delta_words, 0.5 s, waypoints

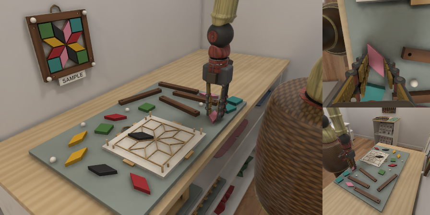R 179 433 778, 0 100 0, -79 0 61, 32. Base. Camera 477, -2 46 89, 100 4 0

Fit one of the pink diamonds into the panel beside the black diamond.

R left 50 up 50 near 20 ccw 8 close 32 B500500500
